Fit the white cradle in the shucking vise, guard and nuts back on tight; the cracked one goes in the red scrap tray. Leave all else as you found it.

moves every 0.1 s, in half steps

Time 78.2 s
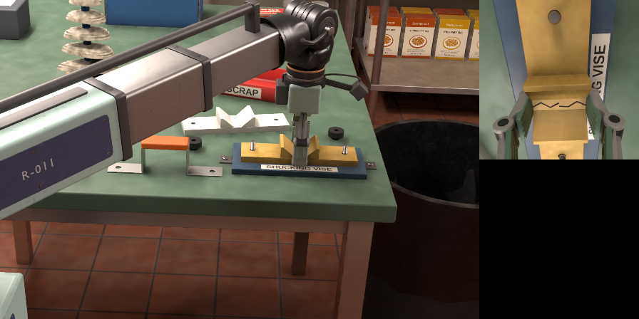C528 R533659558500600500498500400054e516604540

R499460501
R496438511
R493430525500504500500
R486442563500508500500
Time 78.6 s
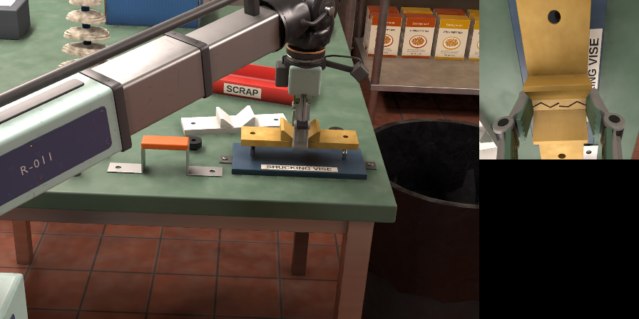C528 R533650560500600500498500400054e515598541

R477460601501512501500
R473480620500512500500
R469490628500512500500
R469496631500514500500
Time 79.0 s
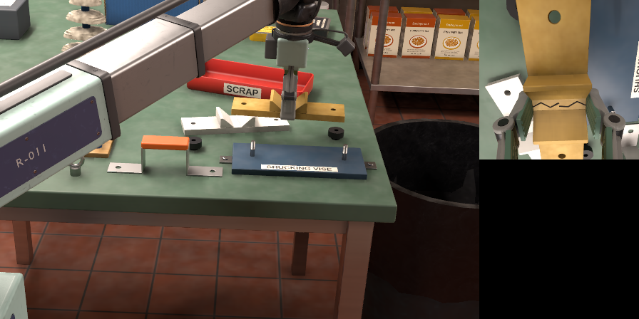C528 R528646579500600500491500400054e513593558

R468498630500514500500
R468500633501514501500
R466498631501514501500
R468498633500514500500
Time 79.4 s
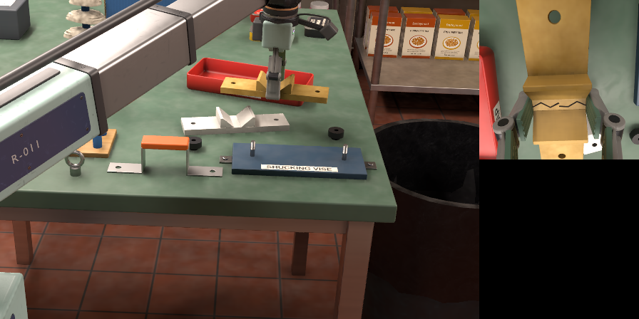C528 R523646601500600500483500402054e510592578

R468498630501514499500
R468500633501512499500
R468500630501512499500
R468502630500512500500
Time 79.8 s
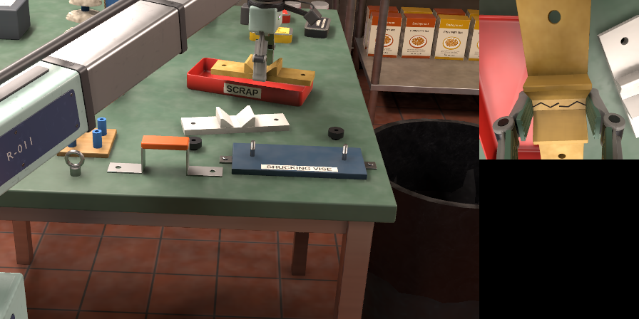C528 R518646623500600500475500403054e506592599

R470508623501514501500
R477516603501512501500
R481522578501510501500
R489518545
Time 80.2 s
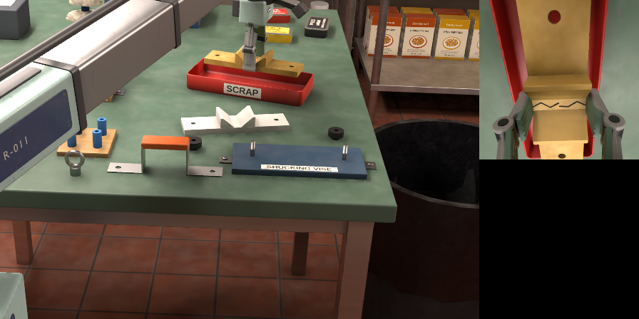C528 R514649640500600500469500405054e503594616

R494508521
hold
R499498501
hold
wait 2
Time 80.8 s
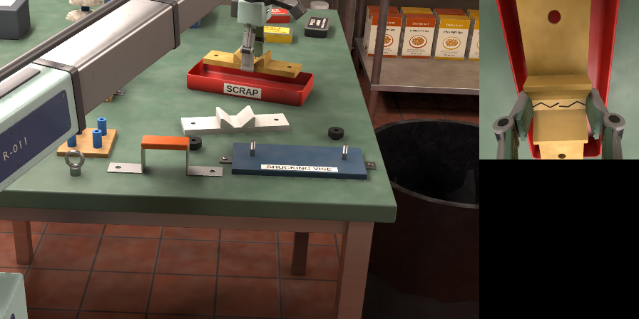C528 R513649641500600500468500405054e502595619

R500516494500498500500
R501534492500496500500
R501550492
R502554496
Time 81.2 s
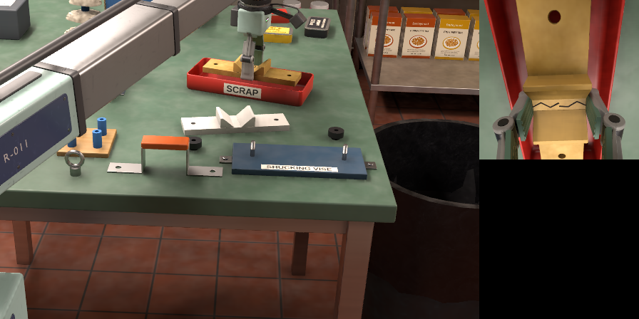C528 R513655640500600500470500405054e502599618

R501546499
R500536500
R500520500
hold
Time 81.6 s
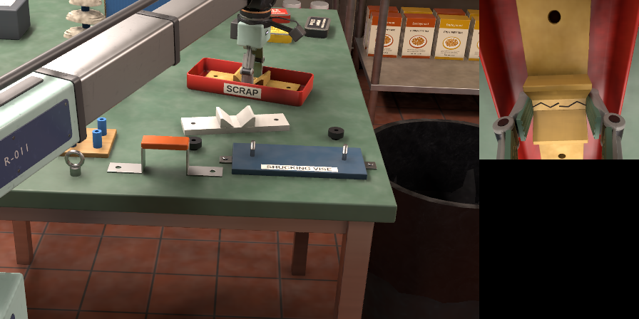C528 R513661640500600500470500405054e502605618

hold
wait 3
R500500500500500500514
hold
hold
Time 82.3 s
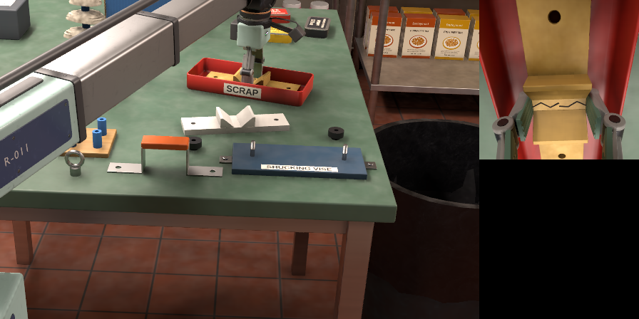C528 R513661640500600500470500405060e502605618

hold
hold
hold
R500488500
R500466500
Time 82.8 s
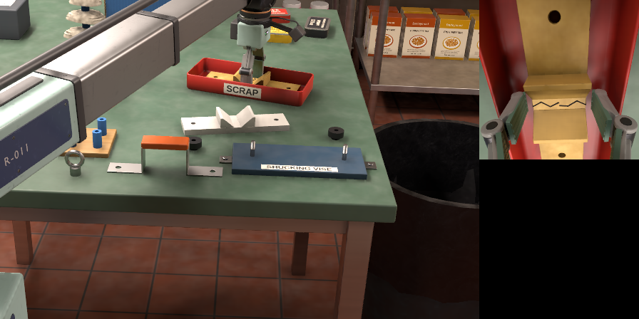C528 R513660640500600500470500405068e502605618

R499438493500496500500
R496416480500490500500
R491414454500482500500
R486434421500474500500
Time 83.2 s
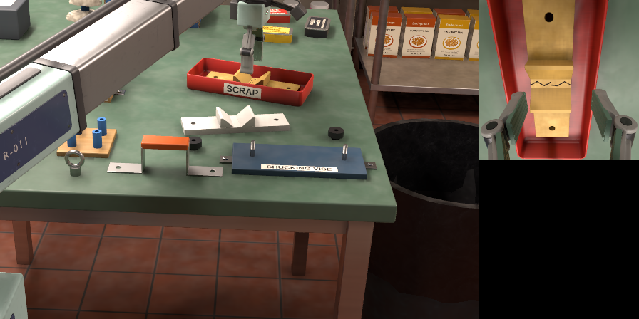C528 R513647636500600500476500403068e502595615

R482458395500470500500
R480480381500468500500
R479490377500468500500
R478498375500466500500
